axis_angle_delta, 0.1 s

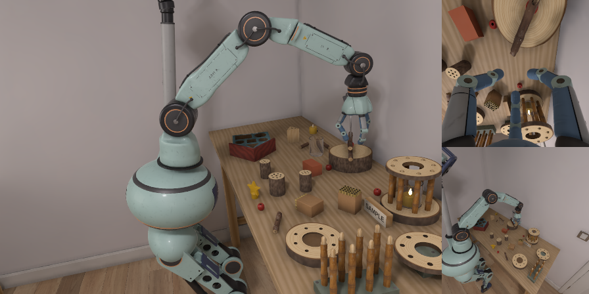R 565 -63 161, 1 0 -100, 85 -52 0, 47, tips 0 -31 147, 27 16 147, -27 16 147. Base. Camera 82 -1090 584, 1 94 -35, 99 -6 -12

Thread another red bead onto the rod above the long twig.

position: 0.3 -3.3 -1.8; rotation: 0.00 0.00 -1.00 8.0; gripper: 4.7; thumb: 0.0 0.0 0.0; index: 0.0 0.0 0.0; middle: 0.0 0.0 0.0
